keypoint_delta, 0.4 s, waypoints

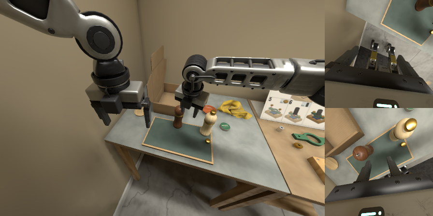R 115 329 335, 11 98 17, 82 0 -57, 45. L -101 241 204, 0 100 0, 100 0 -7, 110. Base. Camera 508, 0 67 74, 100 0 0

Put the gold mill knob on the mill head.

R586547431493490525509490555 L500500500500500500500500500 B500500500
